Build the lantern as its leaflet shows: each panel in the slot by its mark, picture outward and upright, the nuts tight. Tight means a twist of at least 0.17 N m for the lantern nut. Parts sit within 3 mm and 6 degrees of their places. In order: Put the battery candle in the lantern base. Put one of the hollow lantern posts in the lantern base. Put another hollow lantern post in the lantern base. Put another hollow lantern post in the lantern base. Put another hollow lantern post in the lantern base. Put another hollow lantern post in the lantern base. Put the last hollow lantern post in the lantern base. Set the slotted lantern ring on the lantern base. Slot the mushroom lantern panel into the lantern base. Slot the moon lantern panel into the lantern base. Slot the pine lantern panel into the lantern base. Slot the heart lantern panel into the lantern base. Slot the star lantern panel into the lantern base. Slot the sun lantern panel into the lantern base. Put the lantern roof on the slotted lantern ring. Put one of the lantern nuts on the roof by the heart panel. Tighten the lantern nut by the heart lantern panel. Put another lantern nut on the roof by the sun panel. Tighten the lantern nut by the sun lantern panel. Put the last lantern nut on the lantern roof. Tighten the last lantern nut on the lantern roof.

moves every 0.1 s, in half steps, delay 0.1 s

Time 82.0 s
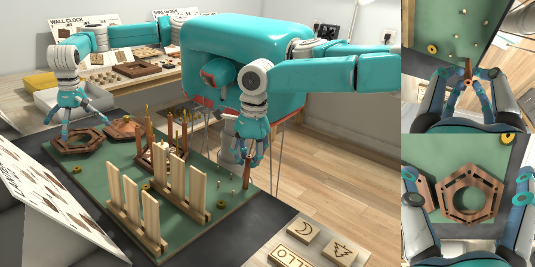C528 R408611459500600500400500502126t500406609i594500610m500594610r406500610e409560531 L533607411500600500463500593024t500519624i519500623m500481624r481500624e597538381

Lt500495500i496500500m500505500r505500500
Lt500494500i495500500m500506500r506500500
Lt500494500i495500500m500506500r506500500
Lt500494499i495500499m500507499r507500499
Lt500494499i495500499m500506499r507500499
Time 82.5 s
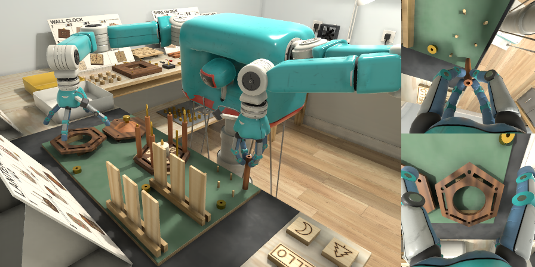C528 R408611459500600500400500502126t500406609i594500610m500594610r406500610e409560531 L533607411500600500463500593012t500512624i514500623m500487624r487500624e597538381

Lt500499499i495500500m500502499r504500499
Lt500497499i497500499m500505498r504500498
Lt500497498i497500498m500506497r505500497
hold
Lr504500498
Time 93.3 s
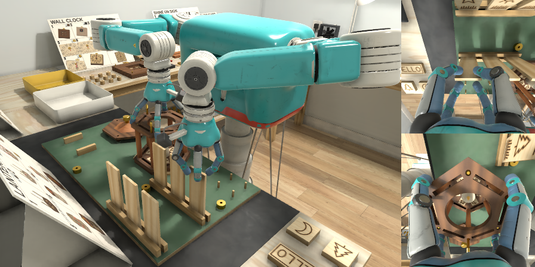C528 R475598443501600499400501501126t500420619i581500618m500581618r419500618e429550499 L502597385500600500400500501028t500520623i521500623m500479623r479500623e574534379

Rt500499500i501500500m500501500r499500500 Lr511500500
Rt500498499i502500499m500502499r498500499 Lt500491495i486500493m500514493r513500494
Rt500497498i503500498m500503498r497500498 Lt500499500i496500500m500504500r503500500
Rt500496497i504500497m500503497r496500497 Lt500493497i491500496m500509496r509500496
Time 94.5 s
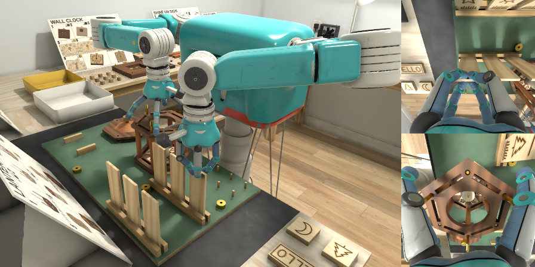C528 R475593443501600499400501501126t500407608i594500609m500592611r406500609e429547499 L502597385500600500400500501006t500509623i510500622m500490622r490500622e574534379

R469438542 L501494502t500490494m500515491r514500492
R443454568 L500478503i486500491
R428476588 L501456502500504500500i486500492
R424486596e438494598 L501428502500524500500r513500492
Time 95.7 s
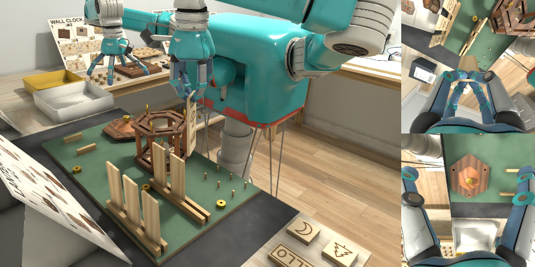C528 R433581494501600500400501500126t500406608i594500609m500592611r406500609e406542559 L495556398500600499464501593006t500509623i510500622m500490622r490500622e564520385

L447494609499588498500e424490525
L447496612499588498500
L447494609499584498500
L456496590499570498500
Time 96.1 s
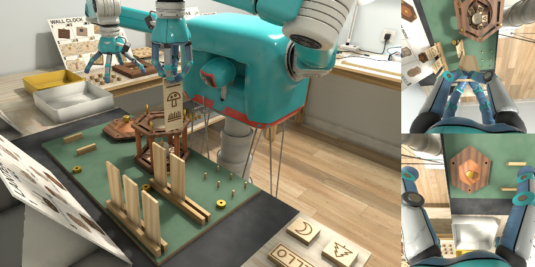C528 R432581495500600500400500500126t500406608i594500609m500592611r406500609e406542561 L484556421501600497528503596006t500509622i510500622m500490622r490500622e547519392

L469496566499552498500
L484496536500528500500t500489494i485501492r514501492
L495496513
hold
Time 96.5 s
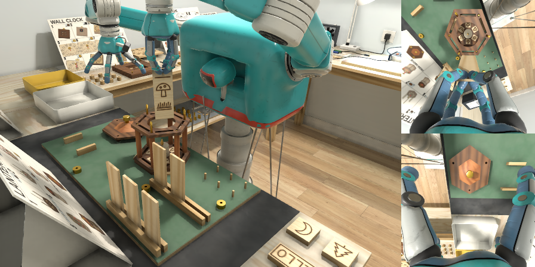C528 R432581495500600500400500500126t500406608i594500609m500592611r406500609e406542561 L479556431500600497551503586006t500509623i510500623m500490622r490500622e540519396

hold
R501496502 L502496506t500490494i486501492r513501493
L501496509500500500500
L500496507i487501492m500514492r512501493
hold
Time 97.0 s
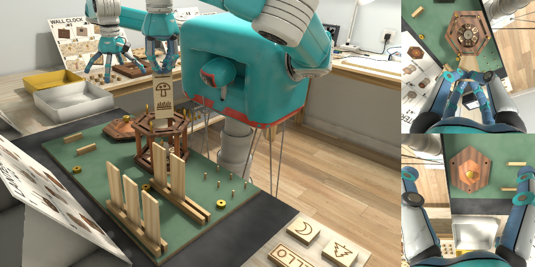C528 R432581495500600500400500500126t500406608i594500609m500592611r406500609e406541561 L479556431500600497551503586006t500509623i510500623m500490623r489500622e539519396

hold
Li487501492r513501493
L501500502i486501492r513501493
L500520500500498500500i486501492r513501493
L499538498500496500500i486501492r513501493
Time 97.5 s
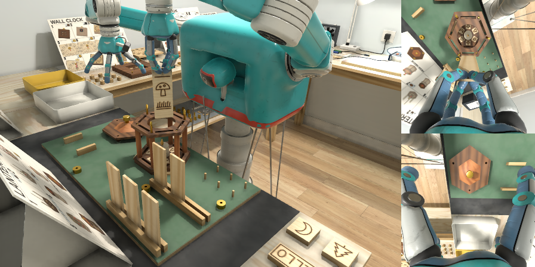C528 R432581495500600500400500500126t500406608i594500609m500592611r406500609e406541561 L479556432500600497551503586006t500509623i510500622m500490623r489500622e539520396

L499540498i486501492r513501493
L500532500i486501492r513501493
L501522502i486501492r513501493
L501514502i486501492r513501493
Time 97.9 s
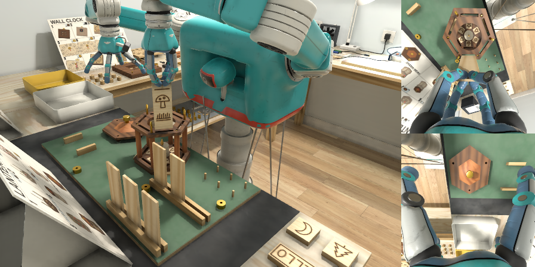C528 R432581495500600500400500500126t500406608i594500609m500592611r406500609e406541561 L478565431500600497549503587006t500509623i510500622m500490623r489500622e539524394

Li486501492r513501493
Li486501492r513501493
R501496502 Li486501492r513501493
Li486502492r513502493
Lt500489494i486502492r513502493
Li486502492r513502493
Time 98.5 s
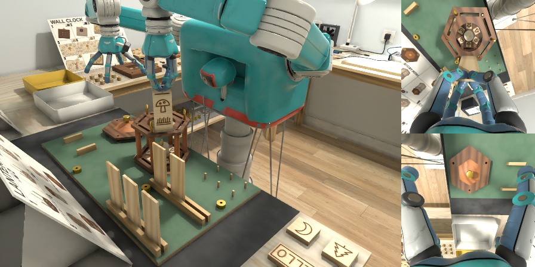C528 R432581495500600500400500500126t500406608i594500609m500592611r406500609e406541561 L478567431500600497549503587006t500509623i510500622m500490623r489500622e539525394

L503498500i486502492m500515491r513502493
L503500500i486502493r513502493
L502510499t500490494i487502493m500514492r513502493
L503524498501500502500i487502492r513502493
L505538497504500502500i487502492r512502493e509514489
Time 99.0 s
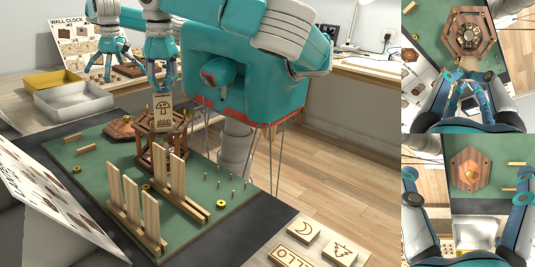C528 R432581495500600500400500500126t500406608i594500609m500592611r406500609e406541561 L479570431500600497549502587006t500509623i510500623m500490623r489500622e539526393

L505550497505498504500i487502492r512502493e510522486
L503556498i487502493r512502493
L502558499503500500500i487502492r513502493
L500554500i487502492r513502493
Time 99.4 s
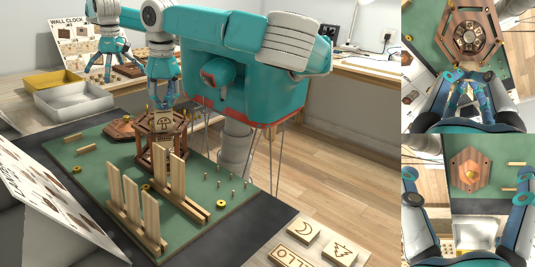C528 R432581495500600500400500500126t500406608i594500609m500592611r406500609e406542561 L479582430499600500549501587006t500509623i510500622m500490623r489500622e540532390

L501548502i487502492r513502493
L504536502i487502493r513502493
L501522502t500489494i486502493r513502493
L501508502i486502492m500515491r513502492
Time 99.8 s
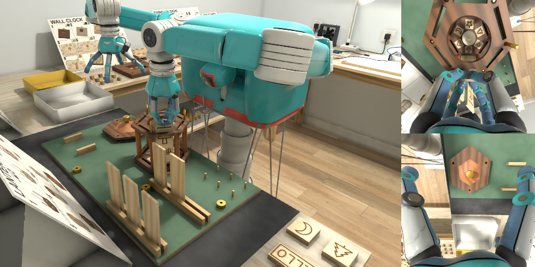C528 R432581495500600500400500500126t500406608i594500609m500592611r406500609e406542561 L479591430499600500549500587006t500509623i510500623m500490623r489500622e540537389

Li486502492r513502493
Li487502492m500514492r513502493
Lt500490494i487502492r512502493
Li488502493r512502494
Li488502493r512502494
Li488502493r512502493
L501502502i488502493r512502493
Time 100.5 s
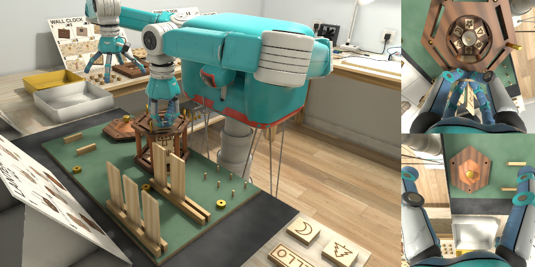C528 R432581495500600500400500500126t500406608i594500609m500592611r406500609e406542561 L479591430499600500549500587006t500509623i510500622m500490623r489500622e540537389

L501508502498500501500i488502493r512502493
L501512502i487502493r512502493
L501512502i487502493r512502493
Li487502493r512502493
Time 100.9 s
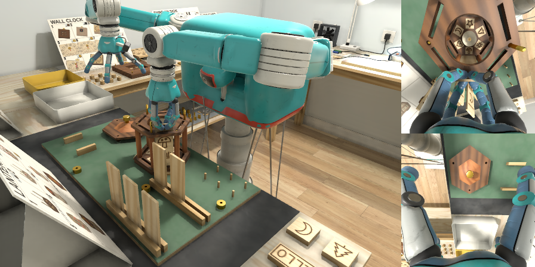C528 R432581495500600500400500500126t500406608i594500609m500592611r406500609e406541561 L479593430498600500549501587006t500509622i510500622m500490622r489500622e540538389

L502508499t500489493i486502492r513502493
Li486502491m500515491r514502492
Lt500488493i485502491m499516491r514502492
L500506500t500487492i483502490m499518489r516502491
L500496500t500486491i482502489m499519488r517502490
L500486500i482502489r518502490
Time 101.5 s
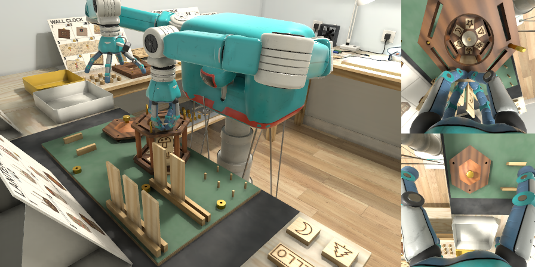C528 R432581495500600500400500500126t500406608i594500609m500592611r406500609e406542561 L479593430498600500549501587005t500509622i510500622m500490622r490500622e540538389

L501486502i482502489r517502490
Li482502489r517502490
L501494502i482502489r517502490
Lt500486492i482502489r517502490
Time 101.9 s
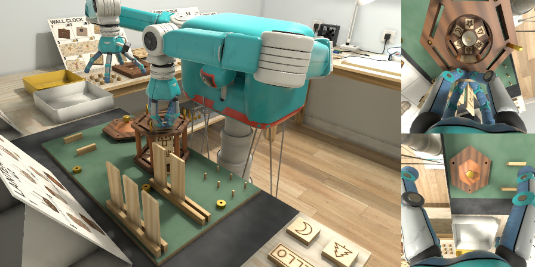C528 R432581495500600500400500500126t500406608i594500609m500592611r406500609e406542561 L479592430498600500549501587005t500509622i510500622m500490622r490500622e540537389

Li482502489r517502490
L501498502499500498500i482502489r517502490
L501502502t500487492i483502490m499518489r517502490
L501506502499500498500i484503490r516503490
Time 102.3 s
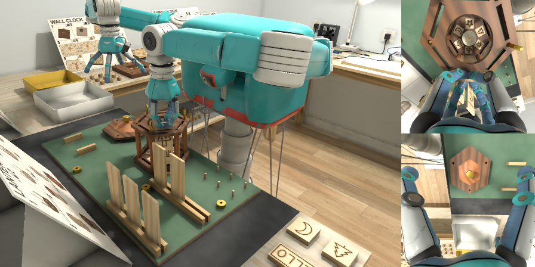C528 R432581495500600500400500500126t500406608i594500609m500592611r406500609e406542561 L479592430499600499549501587005t500509622i510500622m500490622r490500622e539537389

L501508502i484503491m499517490r515503491
Lt500488492i485503491r515503491
Li485503491m499516490r515503491
Li485503491r514503491
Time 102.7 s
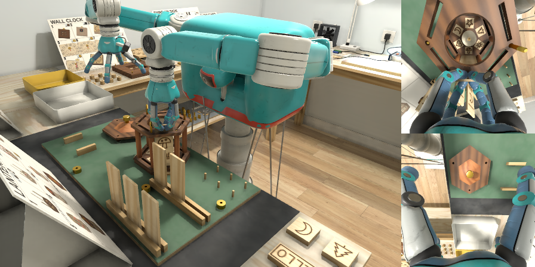C528 R432581495500600500400500500126t500406608i594500609m500592611r406500609e406542561 L479593430499600499549501587005t500509622i510500622m500490622r490500622e539538389

Li484503491m499517490r515503491
Lt500486492i483503489m499519488r517503490
L503500500i482503489r518503490
L503502500i482503489r518503490
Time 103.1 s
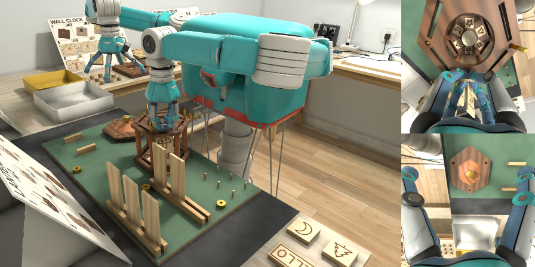C528 R432581495500600500400500500126t500406608i594500609m500592611r406500609e406542561 L479594430499600499549501587005t500509622i510500622m500490622r490500622e539538389

L501502502i482503489r517503489
Lt500487492i483503490m499518489r516503490
Li484503491m499517490r515503491
Lt500488492i485503491m499516490r515503491
Lt500491495i489502494m500512493r511502494
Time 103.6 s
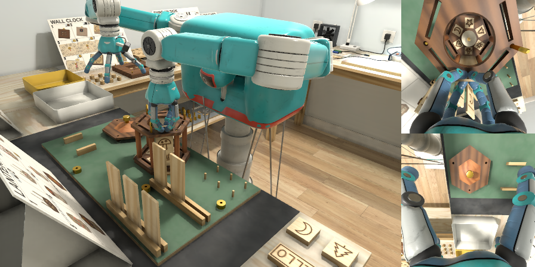C528 R432581495500600500400500500126t500406608i594500609m500592611r406500609e406542561 L479594430499600499549501587006t500510622i510500623m500489623r489500622e539539389

Lt500497498i496501498m500504498r504501498
Lt500501500i501500500m500499500r499500500
Lt500502500i502500500m500498500r498500500
Lt500503500i503500500m500497500r497500500
Lt500504500i504500500m500496500r496500500
Lt500510500i510500500m500491500r490500500
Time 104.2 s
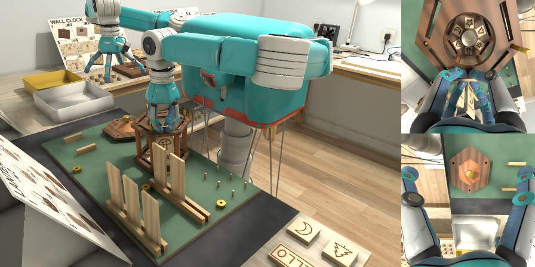C528 R432581495500600500400500500126t500406608i594500609m500592611r406500609e406542561 L479594430499600499549501587014t500513623i513500623m500486623r486500623e539539389

hold
Li506500500r495500500
Lt500502500
hold
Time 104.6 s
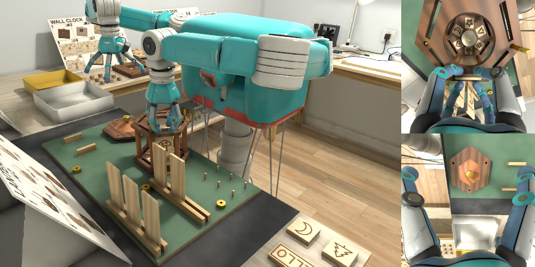C528 R432581495500600500400500500126t500406608i594500609m500592611r406500609e406542561 L479594430499600499549501587030t500522623i521500623m500478623r478500623e539539389

hold
L500494500
L500482500
L503466500500496500500
L505450497500474500500
L506442488500446500500
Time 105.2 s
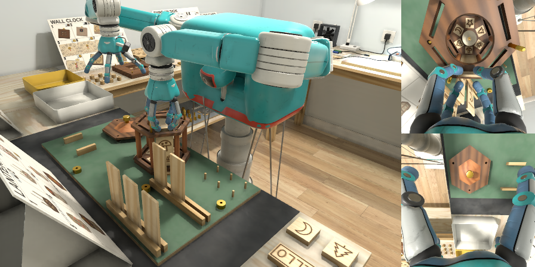C528 R432581495500600500400500500126t500406608i594500609m500592611r406500609e406542561 L479590430500600499546501589030t500522623i522500623m500478623r478500623e539536389

L513460466500418500500
L519484447500402500500e541478485
L522496438500396500500
L524496437500394500500
